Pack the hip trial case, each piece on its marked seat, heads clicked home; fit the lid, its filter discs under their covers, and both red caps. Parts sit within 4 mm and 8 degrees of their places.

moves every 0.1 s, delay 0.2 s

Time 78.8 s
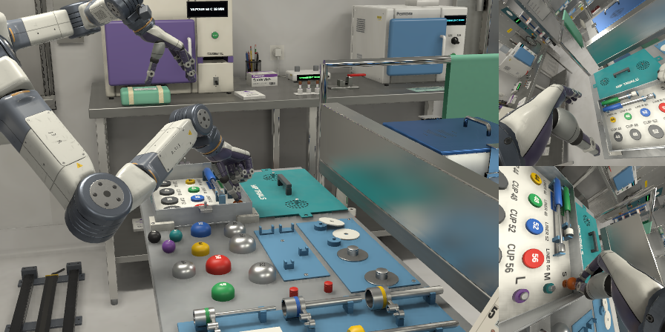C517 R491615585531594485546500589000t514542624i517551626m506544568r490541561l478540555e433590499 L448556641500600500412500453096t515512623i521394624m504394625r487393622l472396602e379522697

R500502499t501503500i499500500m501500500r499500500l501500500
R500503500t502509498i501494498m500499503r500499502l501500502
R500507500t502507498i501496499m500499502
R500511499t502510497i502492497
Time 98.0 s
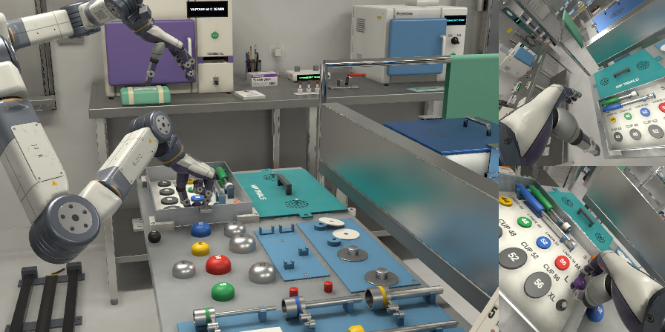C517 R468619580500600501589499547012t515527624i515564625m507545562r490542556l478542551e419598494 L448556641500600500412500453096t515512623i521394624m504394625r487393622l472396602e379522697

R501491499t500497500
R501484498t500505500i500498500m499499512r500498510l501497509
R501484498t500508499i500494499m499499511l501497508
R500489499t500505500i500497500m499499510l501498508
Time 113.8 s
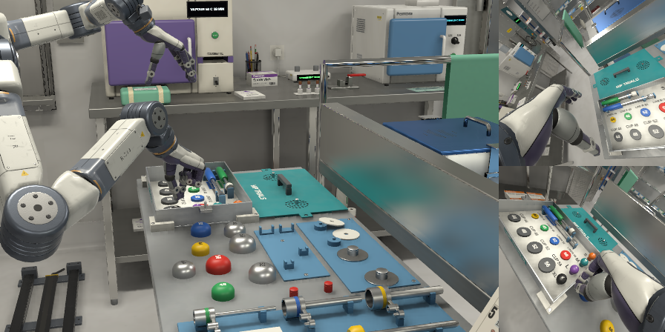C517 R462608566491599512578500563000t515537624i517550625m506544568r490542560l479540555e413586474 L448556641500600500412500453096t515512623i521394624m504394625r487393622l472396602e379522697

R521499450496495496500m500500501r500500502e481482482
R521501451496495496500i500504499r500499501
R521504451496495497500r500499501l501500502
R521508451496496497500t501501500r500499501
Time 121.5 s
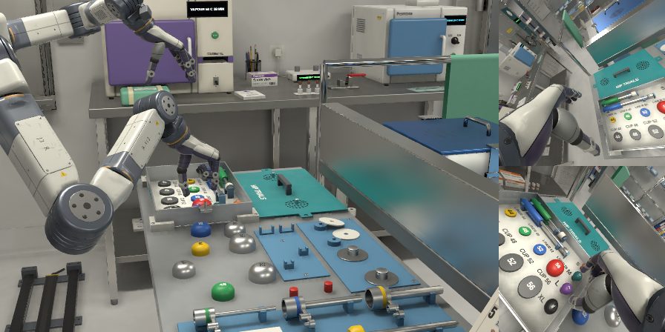C517 R471609578501600500586499550035t515512624i515581625m506543574r490539564l479538558e425593492 L448556641500600500412500453096t515512623i521394624m504394625r487393622l472396602e379522697

R501515470499514500500
R501521476499509500500
R501518486500505500500
R500511495
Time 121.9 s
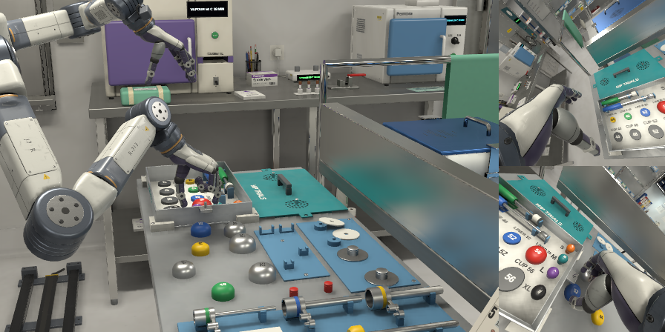C517 R471612564500600500596500526035t515512624i515581625m506544574r490540566l479539559e418592484 L448556641500600500412500453096t515512623i521394624m504394625r487393622l472396602e379522697

R500505500
hold
hold
hold
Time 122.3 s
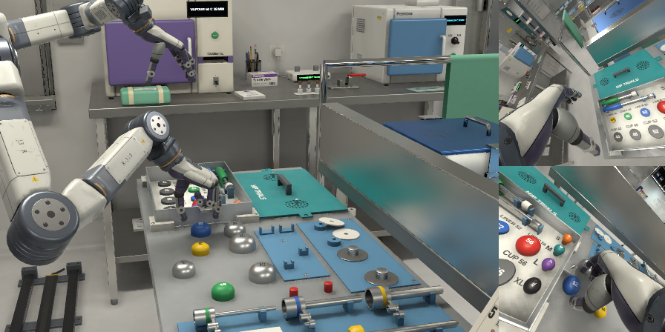C517 R472618560500600500598500522035t515512624i515581625m506544574r490540566l479539559e414592481 L448556641500600500412500453096t515512623i521394624m504394625r487393622l472396602e379522697

R500508501
R500516501
R500518501
R500514500t500505500i500495500
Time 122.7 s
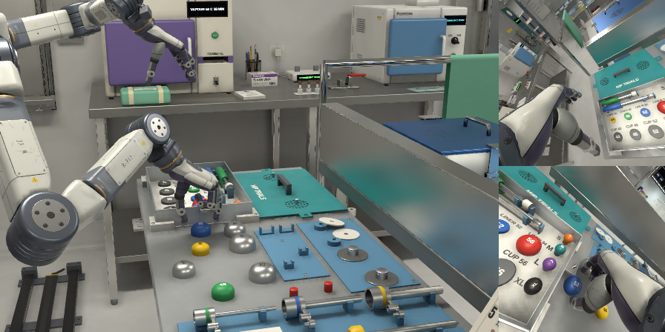C517 R472620561500600500597500522035t515512624i515581625m506544574r490540566l479539559e414593482 L448556641500600500412500453096t515512623i521394624m504394625r487393622l472396602e379522697

R500509500
R500505500t500505500i500495500
Rt500504500i500495500
Rt500504500i500495500
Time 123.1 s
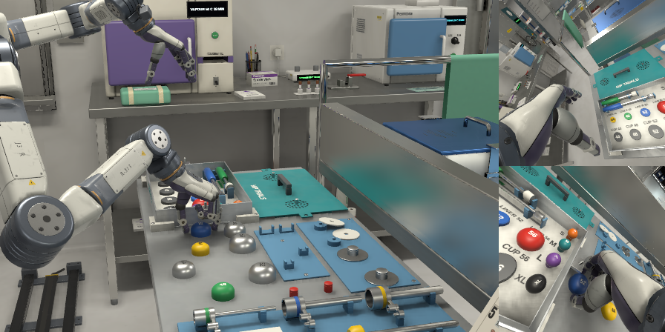C517 R472625561500600500597500522030t515516624i515577625m506544574r490540566l479539559e412594482 L448556641500600500412500453096t515512623i521394624m504394625r487393622l472396602e379522697

Ri500495500
Rt500502500i500497500
Rt501506499i501493499m500500498r500500498l500500499
Rt501511499i501489498m500500497r500500497l501500497
Rm500500497
Rt500513498i501488498m500500497r500500497
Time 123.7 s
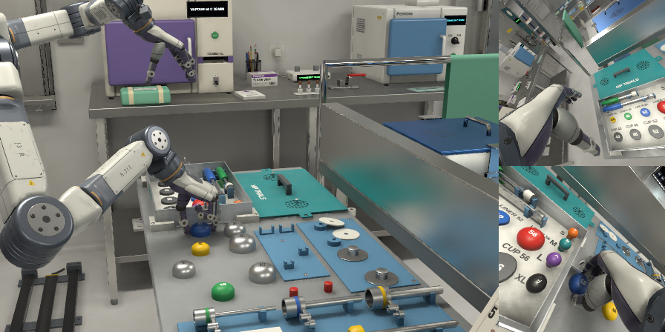C517 R472625561500600500598500522026t515518624i515574626m506544573r490540565l478539559e412594482 L448556641500600500412500453096t515512623i521394624m504394625r487393622l472396602e379522697

Rm500500497r500500497l501500498
R500499500i501487498m500500497l500500498
R501496499m500500497r500500497l500500498
R501489496m500500497r500500497l500500498
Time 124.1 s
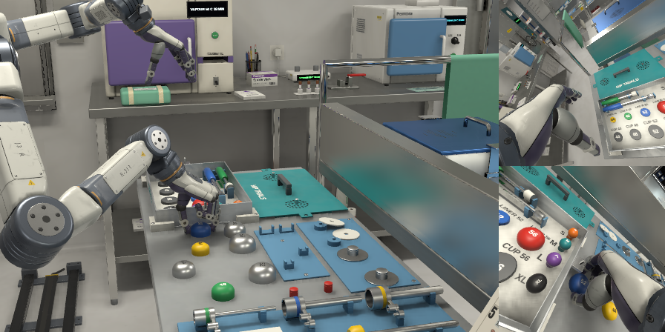C517 R472625561500600500598500522024t515519624i515573626m507544569r490540562l479539556e412594482 L448556641500600500412500453096t515512623i521394624m504394625r487393622l472396602e379522697

R501481493
R501465495t501512498m500500497r500501497l500501498
R500452503
R499451517
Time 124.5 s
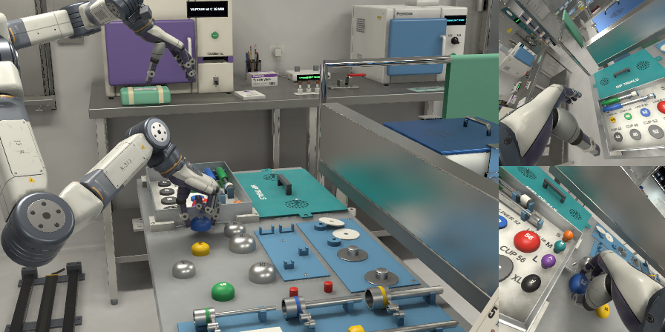C517 R472619559500600500598500522024t515519624i515573626m507544566r491540559l479539553e413592480 L448556641500600500412500453096t515512623i521394624m504394625r487393622l472396602e379522697

R497461531m500501498r499501499l500501499
R496477544
R495491553
R494498557r500502499l500501499
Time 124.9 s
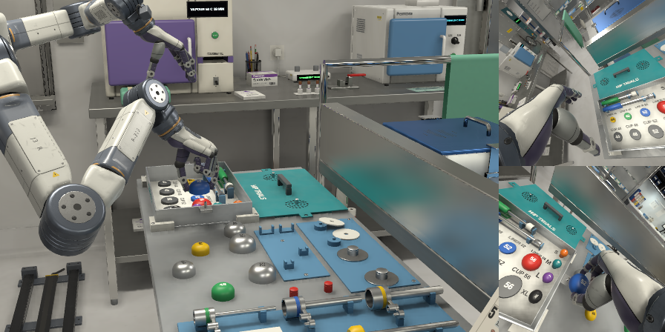C517 R471601568500600501598500522025t515519624i515573626m507544563r490541557l478541552e424592489 L448556641500600500412500453096t515512623i521394624m504394625r487393622l472396602e379522697

R494501557
R494505556
R494511555e507504548
R494522549e500505537
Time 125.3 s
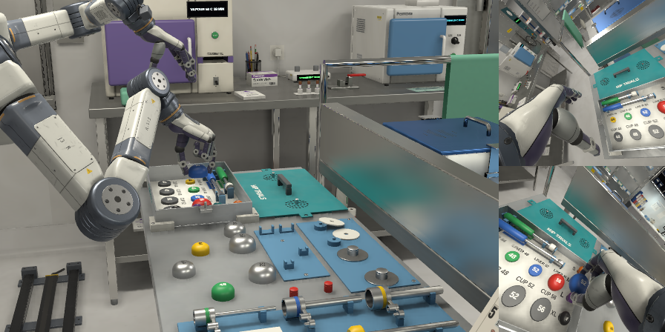C517 R469600591500600500597500522025t515519624i515573626m507545563r490543556l478542551e433597514 L448556641500600500412500453096t515512623i521394624m504394625r487393622l472396602e379522697

R495533539t501511498i502489497
R497538524t500512498i502488497
R499536511
R500526503i501488498
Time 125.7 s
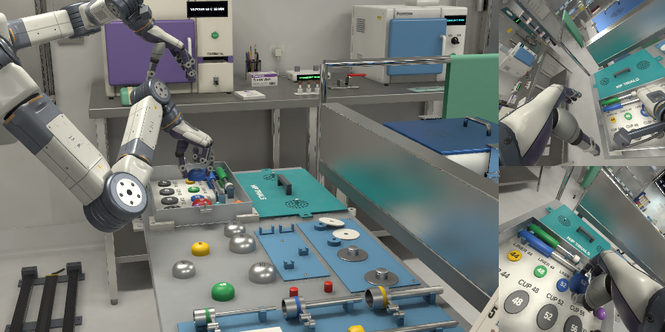C517 R466611610500600500597500522025t515519624i515573625m507545563r490543556l478542551e433599530 L448556641500600500412500453096t515512623i521394624m504394625r487393622l472396602e379522697

R500513500
Rt501511498i501490498
R500501500t501507499i501493499
R500500500t501506499i501495499m500500502r500499502l501499501
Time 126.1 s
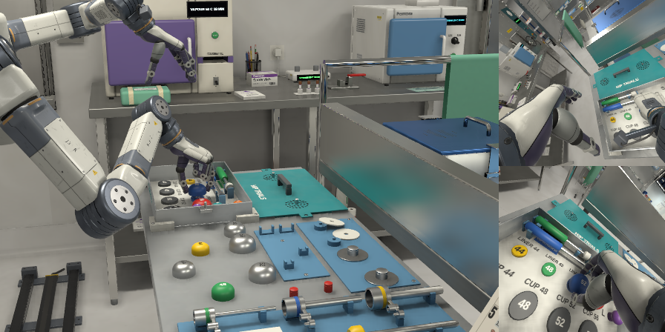C517 R466620612500600500597500522025t514519624i515573625m507545563r490543556l478542551e429602530 L448556641500600500412500453096t515512623i521394624m504394625r487393622l472396602e379522697

Rm500499503l501499502
R500500500r500499503
R500501501t501506499i500494499m500500502l500499502
R501502502499500501500t501507499i500493499m500500501
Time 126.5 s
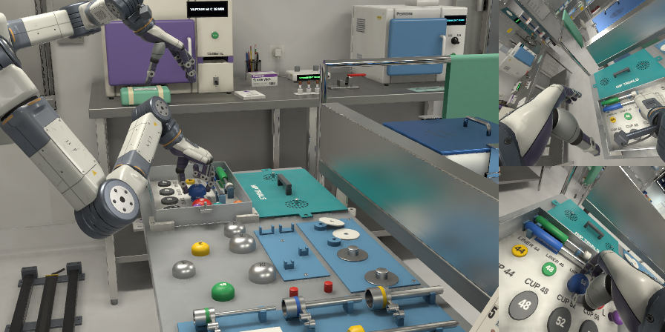C517 R466620612500600500597500522025t515519624i516574625m507544565r490542557l479541552e429602529 L448556641500600500412500453096t515512623i521394624m504394625r487393622l472396602e379522697

R501503502t501508499i500491499
R500503501t501510499i501490499m500500499r500500498l500501499
R500506500i501489498m500501498r500501498
R500508500t500511498l500501498
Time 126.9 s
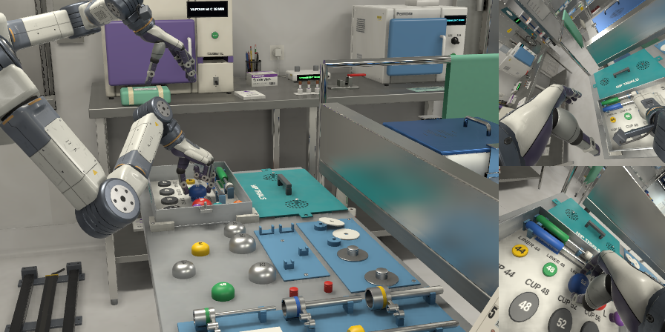C517 R466621613499600499597501522025t515519624i515573625m507544566r490542559l478540554e429602530 L448556641500600500412500453096t515512623i521394624m504394625r487393622l472396602e379522697

R500508500m500501498r500501498
R500506500t500508499i501493499m500500499r500500499
Rt500503500i500498500m500499500
Rt500499500i500501500r500500501l500500501
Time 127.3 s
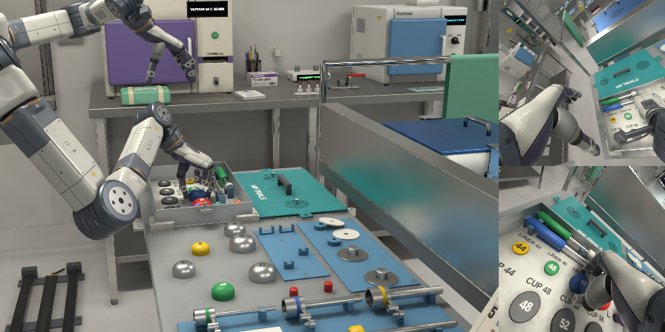C517 R466624613499600499597501522025t515518624i515573625m507545564r490543556l478541552e428603530 L448556641500600500412500453096t515512623i521394624m504394625r487393622l472396602e379522697

Rt500497500i500503500m500500501r500500501
Ri500503500
hold
Ri500502500m500500503r500499502l500500501
R500497500m500499503
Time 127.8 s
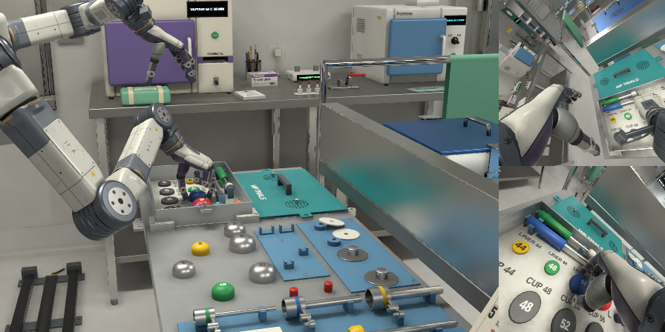C517 R466624613499600499597501522030t515515624i515576625m507545565r490543557l478542552e428603529 L448556641500600500412500453096t515512623i521394624m504394625r487393622l472396602e379522697

R500486498l500500501
R501474493t500499500i500502500m500499503r500500502l500500502
R503469478498499499500m500500505r500500503l501498503e512489488
R506470463497498499500m500500505r499501504l501498503e513487474
R507479452496497499500m500500504r500500502l501499502
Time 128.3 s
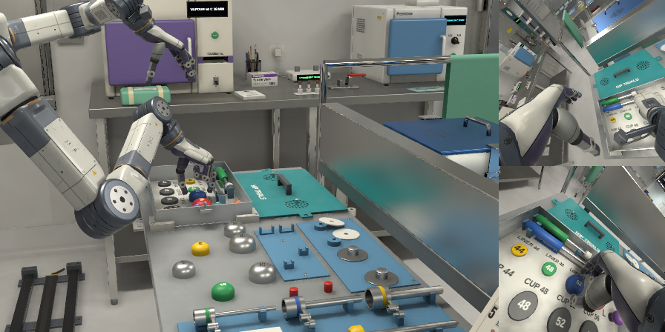C517 R466619611499600500597501522031t515515624i515578625m507544568r490542559l478541554e430602530 L448556641500600500412500453096t515512623i521394624m504394625r487393622l472396602e379522697

R508489447495497498500r500500502l500500502
R508496446494496498500m500500502
R508499447493495498500r500500502l500500502
R508500447493495497500r500499501
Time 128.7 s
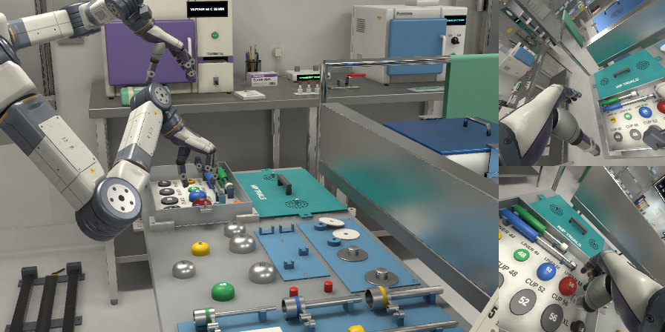C517 R469609593502600494597499526032t515515624i515579625m507544573r490542563l478540557e433597515 L448556641500600500412500453096t515512623i521394624m504394625r487393622l472396602e379522697

R508500445492495497500r500499501e490473443
R508500445492495497500r500499501e489467444
R508500445492495497500l501499501
R507501446492495497500r500499501
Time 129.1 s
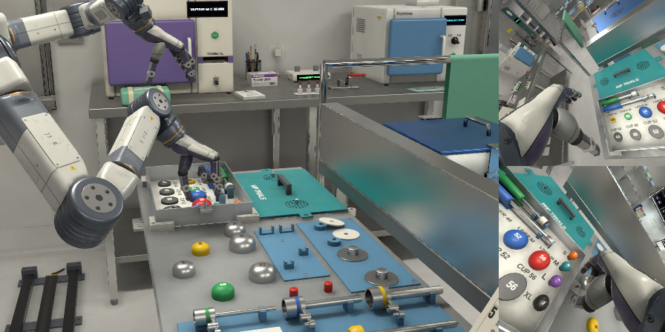C517 R473609570507599484594499533032t515514624i515579625m506544574r490541565l478540559e429589492 L448556641500600500412500453096t515512623i521394624m504394625r487393622l472396602e379522697

R508501446492495497500
R508500447493495497500
R507500449493495497500
R506500457494495497500
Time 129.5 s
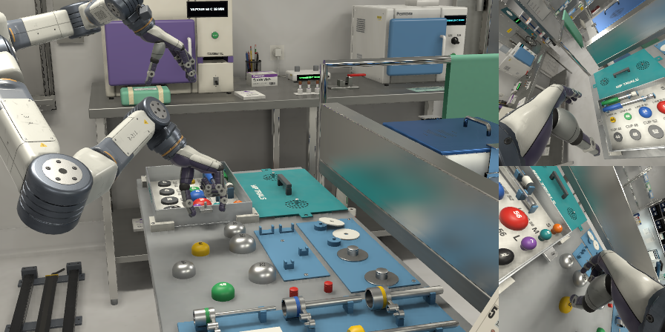C517 R477609549512596475592498539032t515514624i515579625m506544574r490540566l479539560e423571469 L448556641500600500412500453096t515512623i521394624m504394625r487393622l472396602e379522697

R505500467495496498500e515396497
R505500472496497498500e515409509
R505500467496497498500e504430511
R506500456495497498500e496442511
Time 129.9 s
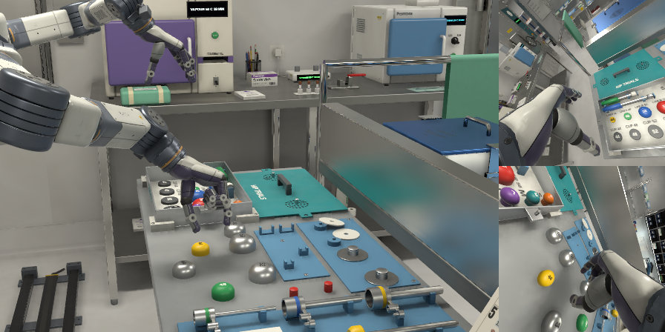C517 R480609527519592467588498547032t515514624i515579625m506544574r490540566l479539560e423533459 L448555641500600500412500453096t515512623i521394624m504394625r487393622l472396602e379522697

R507502448495497498500
R508505444495497498500
R507510448495497498500
R506517461496498499500
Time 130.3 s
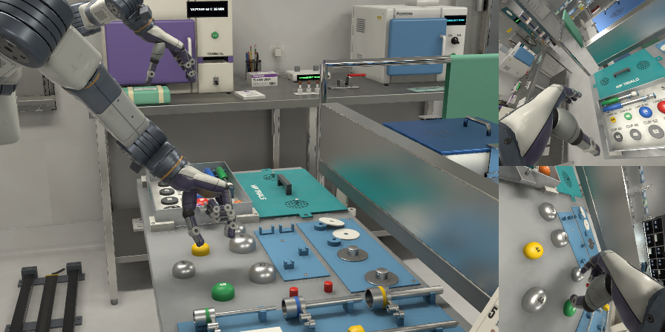C517 R483610510524589462586499551032t515514624i515579625m506544574r490540566l479539560e423508464 L448556641500600500412500453096t515512623i521394624m504394625r487393622l472396602e379522697

R504520474
R502516487499499500500
R501509497
R500503500
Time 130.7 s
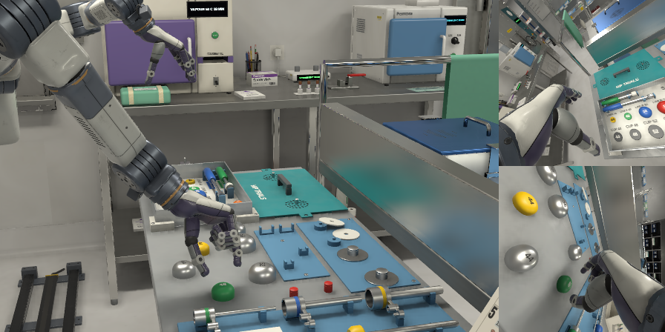C517 R486616493527587458584500554032t515514624i515579625m506544574r490540566l479539560e420507462 L448556641500600500412500453096t515512623i521394624m504394625r487393622l472396602e379522697

hold
hold
hold
R500508500
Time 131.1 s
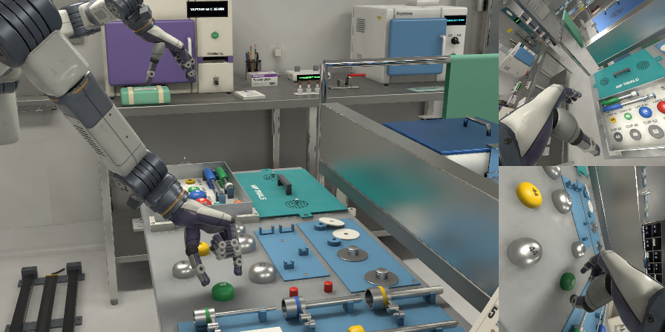C517 R486618492527587458584500554032t515514624i515579625m506544574r490540566l479539560e420509461 L448556641500600500412500453096t515512623i521394624m504394625r487393622l472396602e379522697

R500516500
R500518500
R500513501t500505500i500495500
R500508501
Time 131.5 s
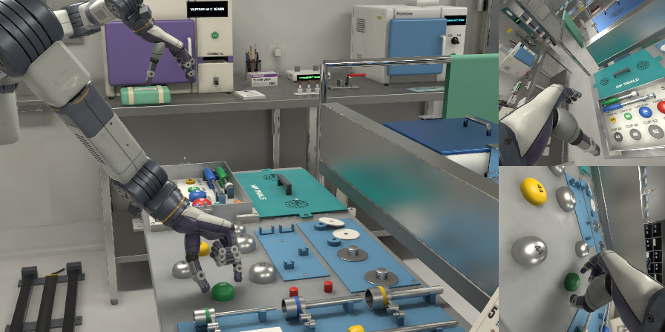C517 R486622492527587458584500554032t515514624i515579625m506544574r490540566l479539560e420512461 L448556641500600500412500453096t515512623i521394624m504394625r487393622l472396602e379522697

R500504500i500495500
R500502500t500504500i500494500
Rt500504500i500494500
Rt500504500i500494500
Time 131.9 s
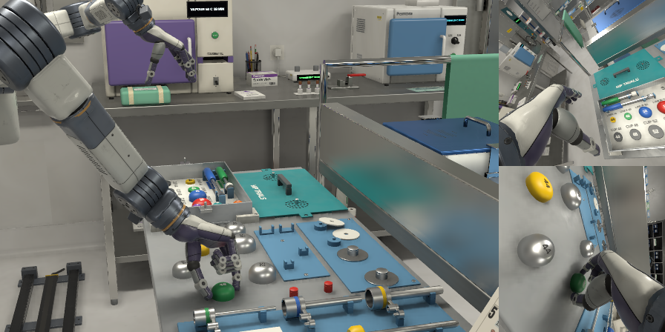C517 R486625492527587458584500554025t515519624i515575626m507544574r490540566l479539560e421517460 L448556641500600500412500453096t515512623i521394624m504394625r487393622l472396602e379522697

Rt501502499i501497499
Rt501506499i501493499m500500498r500500499l500500499
Rt501511498i502489497m500500497r500500497l500500497
Rt501512498l501500497
Rt501513498i502488498m500500497r500500497
Rt500507499i500494499m500500497r500500497l501501497
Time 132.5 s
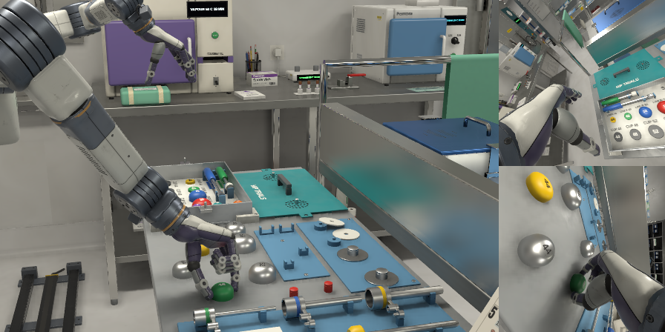C517 R486625492527587458584500554022t515521624i515571625m507544572r490540564l479539558e421517460 L448556641500600500412500453096t515512623i521394624m504394625r487393622l472396602e379522697

R500499500t500506499i500495499m500500497
R500496500m500500497r500500497
R500488500m500500497r500501498l500501499
R500479503
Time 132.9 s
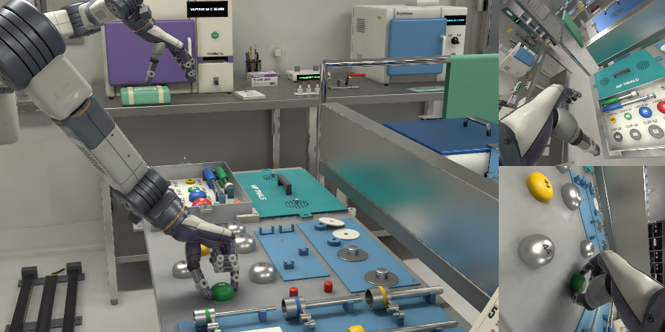C517 R486625492527587458584500554022t515521624i515571625m507544569r490540561l479540555e421517460 L448556641500600500412500453096t515512623i521394624m504394625r487393622l472396602e379522697

R498468514e499471509
R495462527e500469511
R493469540e505482510
R492479549500499500500
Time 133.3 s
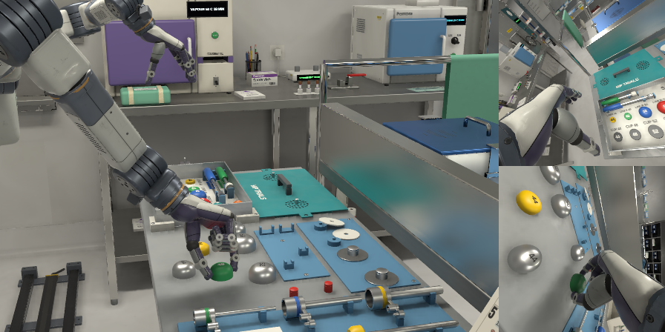C517 R485614496527587458584500554022t515521624i515571625m507544566r491541559l479541554e420509462 L448556641500600500412500453096t515512623i521394624m504394625r487393622l472396602e379522697

R492488553
R492492552500499500500r499501500
R493496539m500500501e510541494
R496499525500499500500
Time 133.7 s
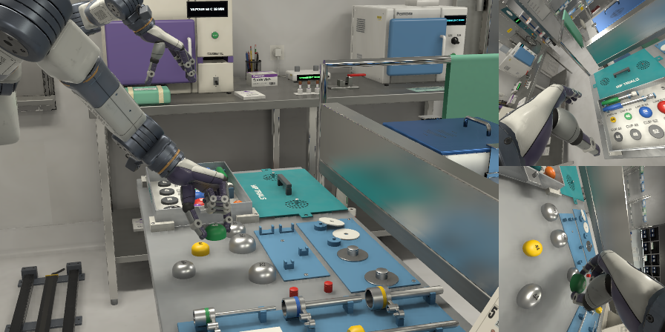C517 R482606516528586458584500555022t515521624i515571625m507544566r491541559l479541554e423508464 L448556641500600500412500453096t515512623i521394624m504394625r487393622l472396602e379522697

R497500518
R498499513500500499500e486564487
R498499514e478586490
R497500517501500500500e483582501
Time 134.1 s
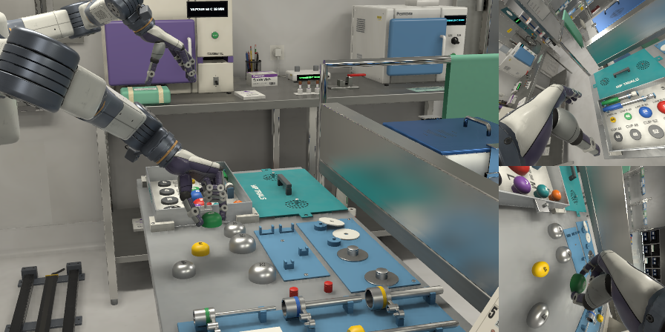C517 R480605527528586458583500556022t515521624i515571625m507544567r490542559l479541554e425526461 L448556641500600500412500453096t515512623i521394624m504394625r487393622l472396602e379522697

R496500525t501508499i501492499m500500499r500500499l500500499e496569515
R494500537500499500500t501506499i501494499e506570530
R493500549e515569544
R492500555500498500500t500506499
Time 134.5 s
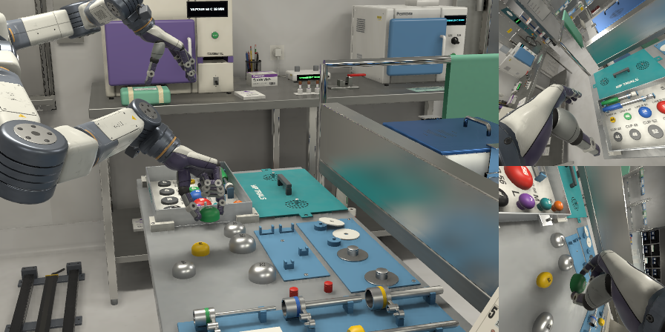C517 R478605535528587459583500555022t515521624i515571625m507544567r490541559l479541554e419558461 L448555641500600500412500453096t515512623i521394624m504394625r487393622l472396602e379522697

R491500556r500500501l500500501
R490500555499499500500
R490500555500499500500
R491500555500498500500
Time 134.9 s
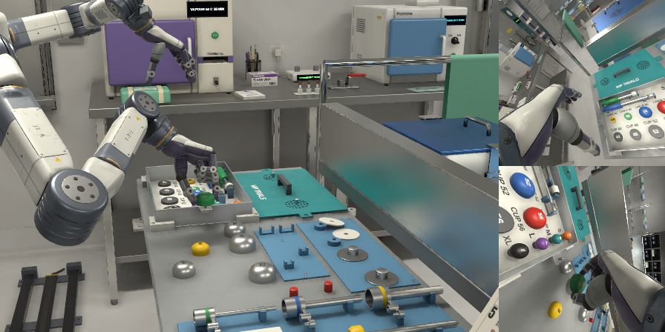C517 R474605558529587459582500557022t515520624i515571625m507544566r490541559l478541554e426584482 L448556641500600500412500453096t515512623i521394624m504394625r487393622l472396602e379522697

R491500555
R491500555500499500500
R491501555
R491502555500498500500
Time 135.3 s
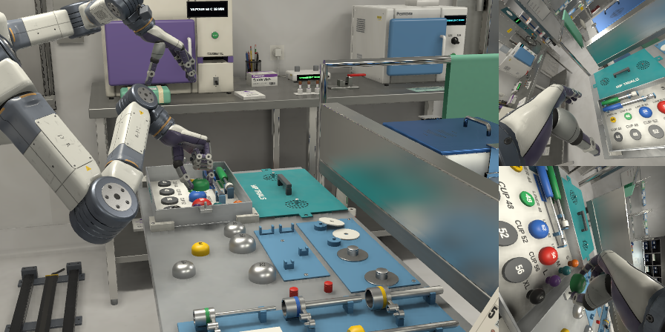C517 R470605582529587459581500559022t515520624i515571625m507544566r490541560l478541554e433595508 L448556641500600500412500453096t515512623i521394624m504394625r487393622l472396602e379522697

R491503556e504501552
R491505555e501499550
R491509554501499499500m500500501l501500500e497499548
R491515552t501508499i501493499r500501499
